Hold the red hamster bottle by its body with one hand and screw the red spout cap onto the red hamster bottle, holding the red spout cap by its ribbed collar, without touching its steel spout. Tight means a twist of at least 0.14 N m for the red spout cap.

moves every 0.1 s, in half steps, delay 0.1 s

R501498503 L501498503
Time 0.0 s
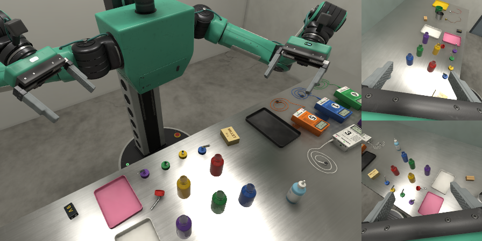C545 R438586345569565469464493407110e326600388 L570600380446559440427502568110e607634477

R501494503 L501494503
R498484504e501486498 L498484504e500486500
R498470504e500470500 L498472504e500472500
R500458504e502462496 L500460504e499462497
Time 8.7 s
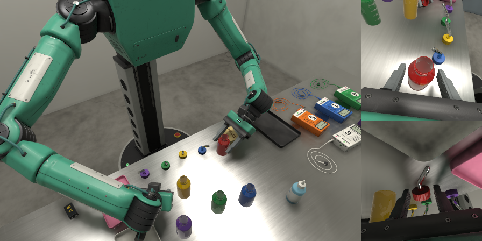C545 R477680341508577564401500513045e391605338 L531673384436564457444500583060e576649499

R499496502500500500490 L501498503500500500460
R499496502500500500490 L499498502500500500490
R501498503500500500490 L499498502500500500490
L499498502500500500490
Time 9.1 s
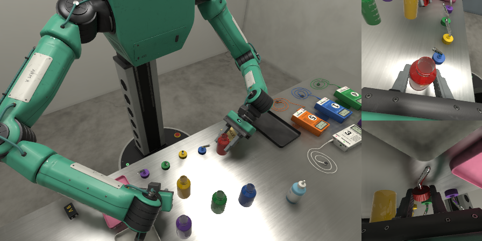C545 R477679341508576564401500513031e391605338 L531673384436564457444500583043e576649499

hold
R499498502
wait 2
R500470496 L501496503
R499440491499500497500 L501490503
R504414491499496491500 L501484503
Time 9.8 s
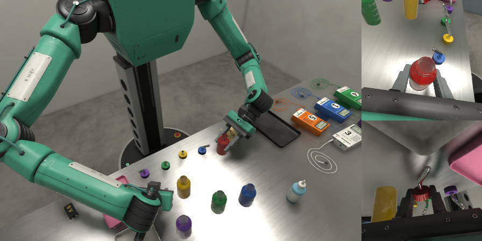C545 R477675340509576564401500513031e391604338 L531672384436564457444500583043e576649499

R514396497499488478500e483464493 L500478500498502499500
R539396517498476449500e479472498 L504474495498504499500
R559408534495466421500e478494506 L508470492500506500500
R571420543489464408500 L512470488500510500500
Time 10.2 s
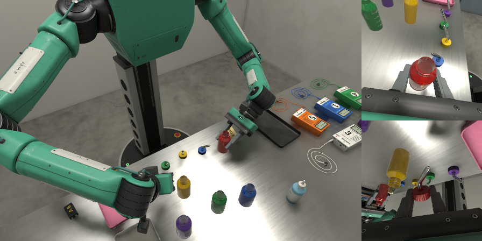C545 R483654342522574564404529499031e386597337 L532667383436564458446500584043e578648498

R572426546482466405500 L513468484500512500500
R575436549474468404500 L517468481500512500500
R577444548466472403500 L518468479500514500500
R582458548460476406500 L518472479500514500500
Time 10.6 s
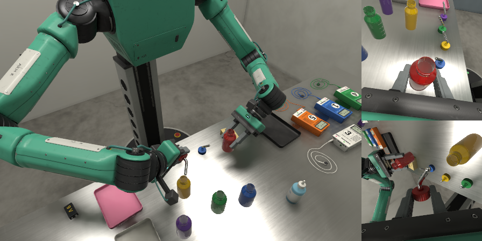C545 R499639351552559562449580468031e381601340 L535661379432564464453500588043e581644491

R583470549453482408500 L517476481500514500500
R588482549447488410500 L517484481500512500500
R590488550442494412500 L516488483500512500500
R591492548436500416500 L512492488500510500500
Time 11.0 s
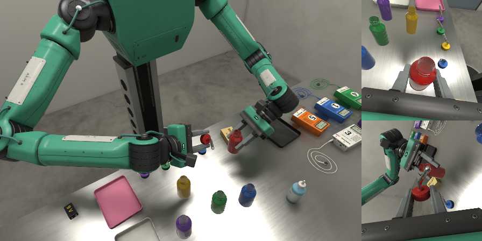C545 R518633361577536552511573433031e383613345 L539657374429564472463500593043e583640482

R589494547433504419500 L510496491498506499500
R587502546435510428500 L506498496498504499500
R584512543443514441500
R567520531462512462500
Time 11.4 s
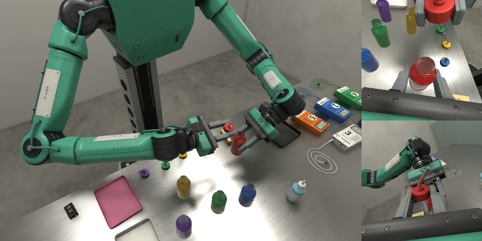C545 R537633370592510538536518408031e393635356 L541656372428564475467501595043e583638477

R548524521479508482500 L499500502
R524518510
R507508505
hold
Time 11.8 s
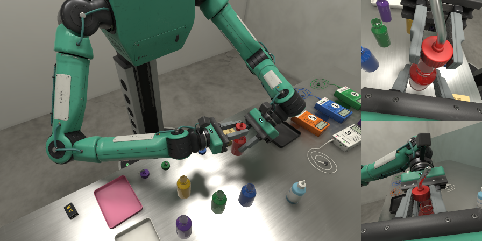C545 R546637373595504532532500405031e402646365 L541657372428564475467501594043e583638477

hold
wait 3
R497498501
hold
hold
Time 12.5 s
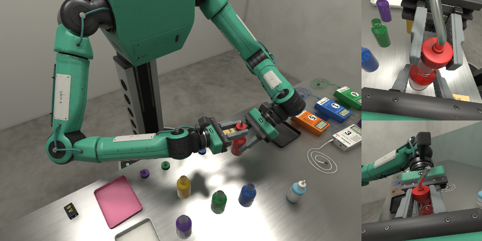C545 R546637373595504532532500405031e403646365 L541656372428564475467500594043e583638477

hold
R503508497506500501500
R509516493512500503500
R508518492514500504500
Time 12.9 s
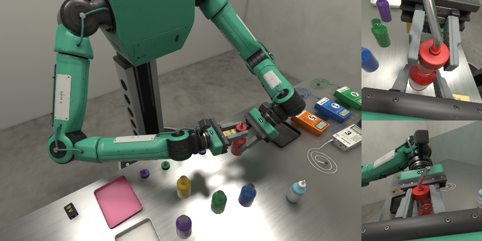C545 R547639373594503533533503406031e403647366 L541656372428564475467501594043e583638477

R503516497513500506500
R500514500509500504500
R499510502
R498506506
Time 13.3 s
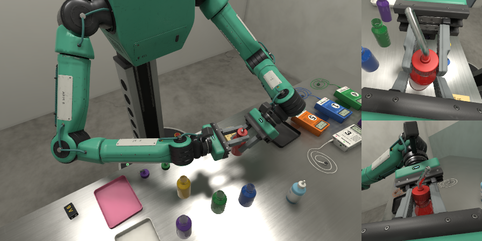C545 R548643372594503533533512406031e404648368 L541657372428564475467500594043e583638477

R497502507
R495502511498500499500
R495502511494500498500
R499504508488500497500
